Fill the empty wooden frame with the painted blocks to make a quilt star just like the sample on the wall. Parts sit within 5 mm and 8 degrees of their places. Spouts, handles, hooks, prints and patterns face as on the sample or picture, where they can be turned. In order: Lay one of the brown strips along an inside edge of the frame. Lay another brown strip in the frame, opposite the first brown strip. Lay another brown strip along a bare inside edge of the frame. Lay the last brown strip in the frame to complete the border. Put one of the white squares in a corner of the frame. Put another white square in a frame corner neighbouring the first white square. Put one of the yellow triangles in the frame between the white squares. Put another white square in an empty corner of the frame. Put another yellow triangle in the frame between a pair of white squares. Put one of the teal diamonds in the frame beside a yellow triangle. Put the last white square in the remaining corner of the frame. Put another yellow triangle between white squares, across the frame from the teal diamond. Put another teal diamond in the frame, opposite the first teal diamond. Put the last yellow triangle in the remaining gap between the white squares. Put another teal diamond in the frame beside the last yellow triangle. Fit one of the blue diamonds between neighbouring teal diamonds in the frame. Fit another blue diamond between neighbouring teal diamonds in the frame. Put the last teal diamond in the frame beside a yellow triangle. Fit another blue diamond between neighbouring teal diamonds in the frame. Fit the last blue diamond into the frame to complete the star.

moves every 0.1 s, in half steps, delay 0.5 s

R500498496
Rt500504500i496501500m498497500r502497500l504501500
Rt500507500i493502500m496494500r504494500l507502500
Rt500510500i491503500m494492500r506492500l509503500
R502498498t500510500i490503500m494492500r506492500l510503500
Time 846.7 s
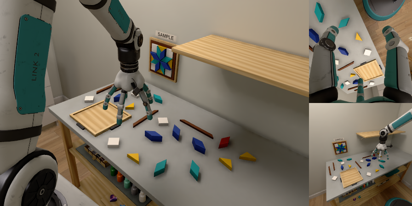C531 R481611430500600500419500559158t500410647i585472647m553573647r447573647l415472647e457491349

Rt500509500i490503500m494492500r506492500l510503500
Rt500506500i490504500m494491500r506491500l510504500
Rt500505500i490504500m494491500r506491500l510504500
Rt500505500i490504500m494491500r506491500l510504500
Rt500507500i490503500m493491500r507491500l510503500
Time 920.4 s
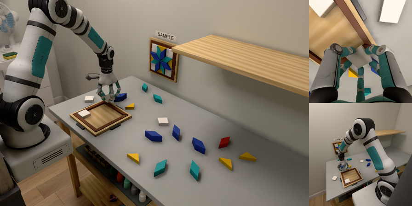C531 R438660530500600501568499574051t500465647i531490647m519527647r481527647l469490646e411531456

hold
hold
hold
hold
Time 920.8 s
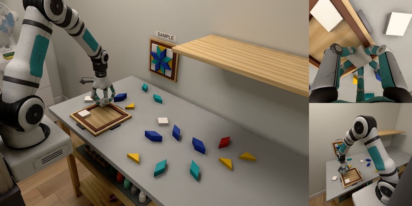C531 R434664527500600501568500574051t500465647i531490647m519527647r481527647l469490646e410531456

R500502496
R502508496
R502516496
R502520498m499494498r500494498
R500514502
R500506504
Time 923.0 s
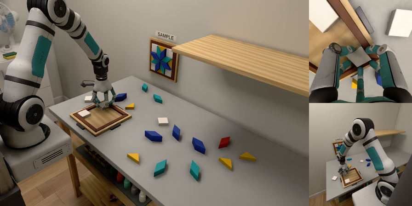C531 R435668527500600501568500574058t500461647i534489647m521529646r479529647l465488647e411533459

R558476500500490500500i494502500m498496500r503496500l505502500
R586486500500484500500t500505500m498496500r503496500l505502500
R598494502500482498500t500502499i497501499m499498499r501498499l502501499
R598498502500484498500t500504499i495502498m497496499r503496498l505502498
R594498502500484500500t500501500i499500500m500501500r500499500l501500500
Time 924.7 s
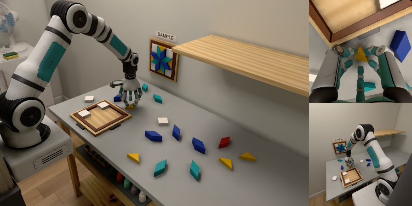C531 R472665529500600500550500587046t500469647i529490646m518525646r482525646l470490646e428541461

R500512496500498500500
R500524496
R500528496
R500522496
R498512496
hold
R500498498
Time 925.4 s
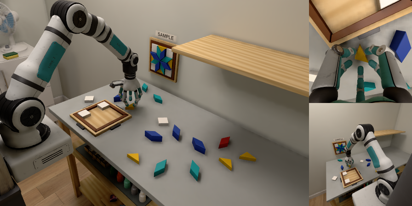C531 R472667529500600500549500587047t500469647i530490646m518525646r481526647l470490646e428542462

Rt500502500i499500500m499499500r501498500l501500500
Rt500505500i496501500m497497500r503496500l504501500
Rr503496500
Rt500505500i496501500m497496500r503496500l504501500
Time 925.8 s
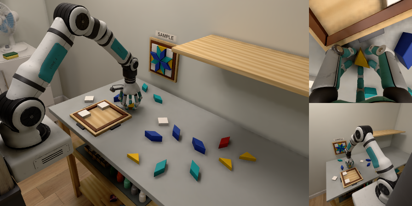C531 R472671528500600500549500587047t500469647i530490646m518525646r481526647l470490646e429543463

Rt500505500i496502500m498496500r503495500l504501500
Rt500505500i496502500m498496500r503495500l504501500
Rt500505500i495502500m500501500r501499499l504502500
Rt500500499i495501500m500501500r500500499l499500500
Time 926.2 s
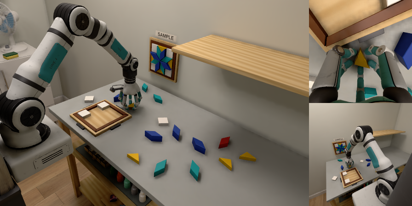C531 R472671528500600500549500587040t500473647i528491646m516523646r483523647l472491646e429543463

Rt500502499i498500499m497498499r503496498l502501499
Rt500504498i496501498m495493497r506493497l505502498
R500496498
R500482498i496501498m496495498r505495498
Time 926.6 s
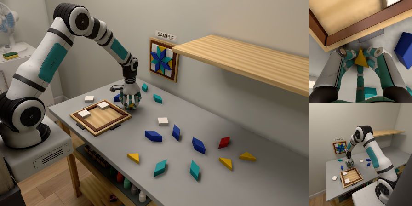C531 R472671528500600500549500587033t500477647i524493647m516521647r485520648l476491647e429543463

R494464496i496500498m495497498l503503499
R466454489
R435454481500502500500
R411468476
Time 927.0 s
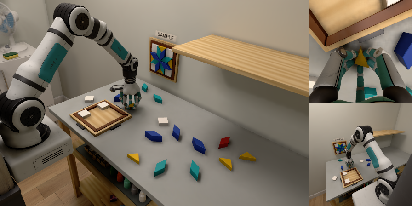C531 R472671528500600500549500587031t500478647i523494647m516519647r486519647l477491646e429543463

R399488472500502500500
R393498470500502502500
R393498470500502502500
R395498472
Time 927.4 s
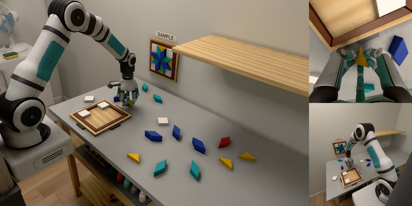C531 R465663527500600500550500587031t500478646i523494646m516519647r486519647l477492647e423537458

R399500472500502500500
R413500476t500503499i496498499m494498498l503504498
R431500481500502502500
R457504488
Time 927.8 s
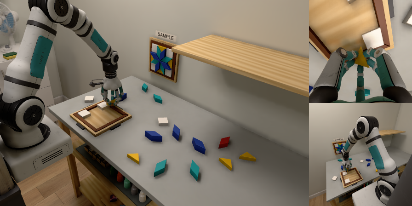C531 R442662521500600500551500586031t500478646i523494646m516519647r486519647l477492647e413529452

R480508493
R496506496
R500502498
hold
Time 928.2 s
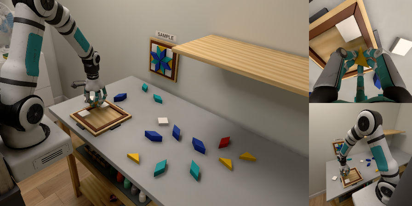C531 R423662517501600500552499585032t500478647i523494646m516520647r486519647l477492646e405526448

hold
hold
hold
hold
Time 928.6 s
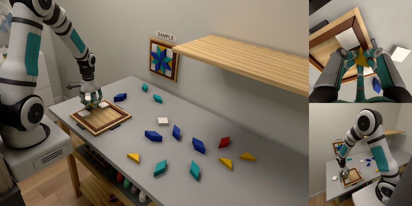C531 R421664516500600500552500585032t500478647i523493646m516520647r486519647l477492646e404526449

R502500498500498500500
R504504498500494500500
R504504498500494500500
R502504498500496500500
R502502498
R502504498
R500508498
R500514498
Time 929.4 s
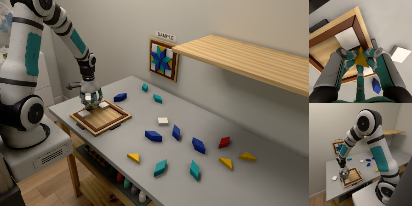C531 R421664516500600500550500587032t500478647i523493646m516520647r486519647l477492646e404526450

R498512498
R498506500
R498500500
hold
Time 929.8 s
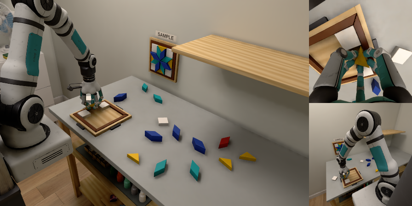C531 R422666516500600500549500587032t500478647i523493646m516520647r486519647l477492646e405527451

hold
Rt500502499i497499499m495498499r504496498l502503499
Rt500501500i499500500m498499500r501499500l501501500
Rt500499500i501500500m500501500r500501500l499500500
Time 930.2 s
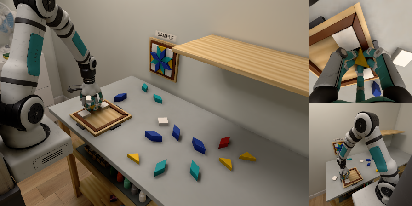C531 R421668516500600500549500587032t500478647i523493646m516520647r486519647l477492646e405528452

hold
Rt500499500i501499500m500501500r499501500l499500500
Rt500499500i501499500m500501500l499500500
Rt500497500i503498500m502503500r498502500l497499500
Rm502503499r499502499
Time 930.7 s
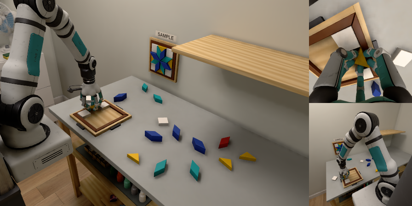C531 R421668516500600500549500587034t500477647i524494647m517521647r485521648l476491647e405528452

Rt500497500i501499500m501502499
Rm499500500l500501500
R500496498m498499500r500500499
R498484502r500499500
R494472510t500498500i501499500m499500500r500501500l499500500
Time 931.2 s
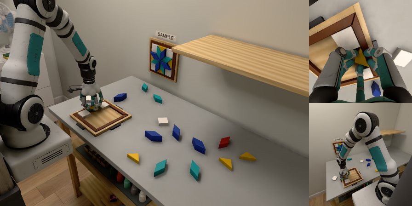C531 R421668516500600500549500587039t500475647i526492647m518522647r484522648l474491647e405528452

R482474541t500495500i505498500m502504500r498504500l495499500
R469484571t500492500i508497500m504507500r496506500l492497500
R462492590t500490500i510497500m506509500r494508500l490497500
R462496590502498500500t500492500i508497500m505507500r495507500l492497500
R467500575r496505500
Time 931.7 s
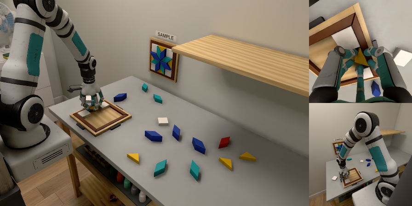C531 R421666517500600500549500587039t500473647i526492647m517522647r483522647l474491647e404527451

R474502557i503499500
R485506535
R495510514
R498506502
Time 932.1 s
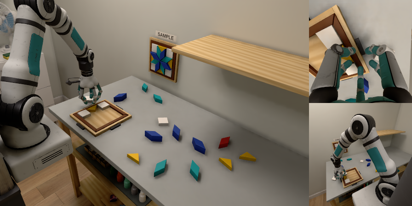C531 R414663533500600499549501587056t500464647i534489647m521529647r479529647l466489647e402532460

hold
R500498498
hold
hold
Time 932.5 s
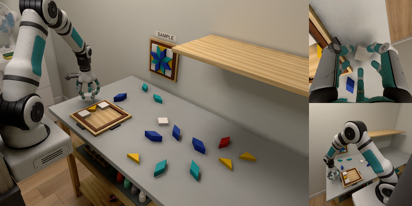C531 R410665544500600500548500588063t500461647i538488647m523532647r476532647l462488647e401537466

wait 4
R500510498
R500524496
R498528496
R498522496
R500512498
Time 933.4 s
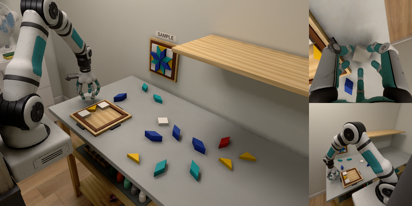C531 R410665544500600500548500588064t500461647i538488647m523532647r476533647l462488647e401537466

hold
R500498498500502500500
Rt500503500i498501500m499498500r501498500l502501500
R500498498500500500500t500506500i495502500m497496500r503496500l505502500
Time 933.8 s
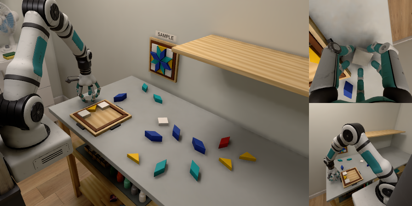C531 R409670544500600500548500588064t500461647i538488647m523532647r476533647l462488647e401539469

Rm497496500r503496500
Rt500506500i495502500m497496500r503496500l505502500
Rt500506500i495502500m497496500r503496500l505501500
Rt500501500i495501500m500499500r503496500l505502500
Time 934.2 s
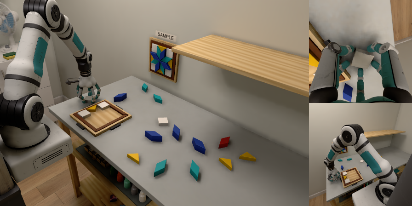C531 R409671544500600500549500587064t500461647i538488647m523532647r476533647l462488647e401540469

Rt500500499i495501500r500499500l500500499
Rt500504499i498500499m498497499r501498499l502501499
Rt500507498i495502498m495494498r503495498l505502498
Ri496502498r504495498l506502498
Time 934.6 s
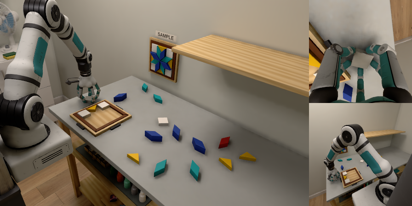C531 R409671544500600500549500587054t500467647i533490647m521529647r479528647l467489647e401540469

R500494496
R500482496
R502468494500498500500l504503499
R511456474500492500500
R522452449500484500500
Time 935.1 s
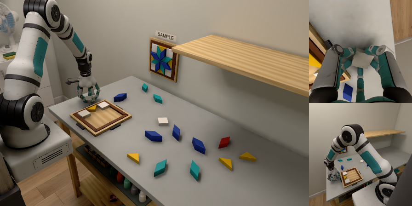C531 R409671544500600500549500587051t500469647i530490647m521529647r480527647l469489646e401540469

R533466425500476500500
R540486408500472500500
R542496402500470500500
R540498402500468500500
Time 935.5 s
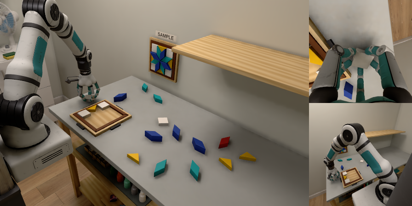C531 R410667543500600500548500588051t500469647i530491647m521529647r480527647l470489646e401536465

R540498402498468500500
R542498404498470500500
R542498404500470498500
R540498404500468498500t500504499i495502498m496493498r505496498l503504499
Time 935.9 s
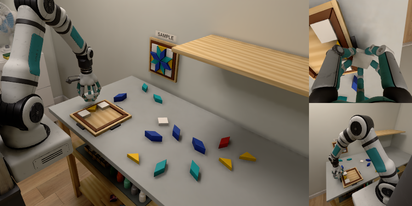C531 R417662527500600501531499595051t500469647i530491647m521529647r480527647l470489646e403528452

R538498408498470500500
R535500416498474500500
R529500431498478498500
R522500447500482498500
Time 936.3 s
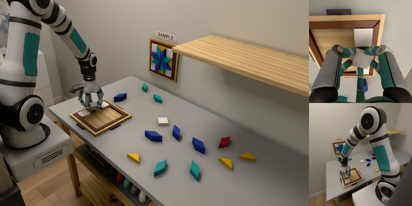C531 R426662507500600500508500600051t500469647i530491647m521529647r480527647l470489646e405522440

R515506467500490500500
R507510484
hold
R500500498
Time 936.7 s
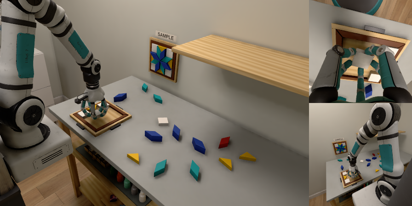C531 R433662488500600500487500599051t500469647i530491647m521529647r481528647l470490647e405519431

R500498498
hold
hold
R500498498500498500500
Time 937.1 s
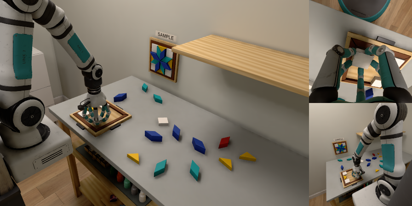C531 R436663482500600500481500598051t500469647i530491647m521529647r481528647l470490647e406519430

hold
Ri496503498m494494497r503495498l503502499
hold
hold
hold
